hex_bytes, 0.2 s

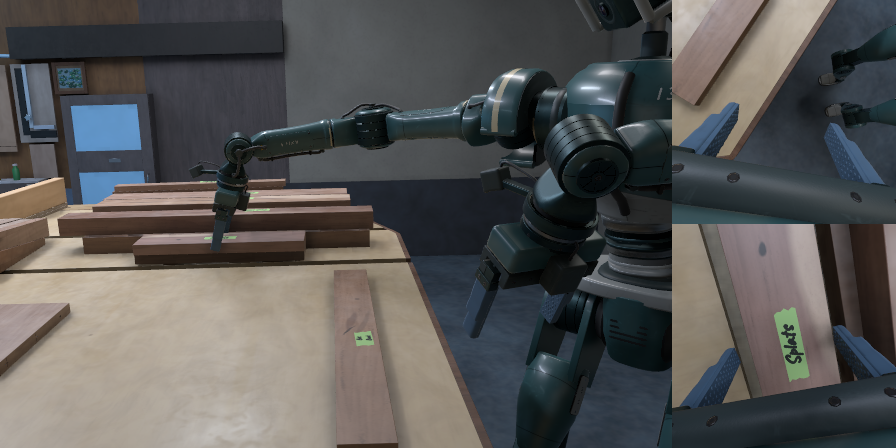R -270 345 1326, -27 96 8, -1 -8 100, 102. L 191 264 629, -16 90 40, 93 1 36, 94. Camera 398, -1 24 97, 100 2 0

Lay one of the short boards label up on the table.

8007C07F98817F782312F7FF800800800800800259
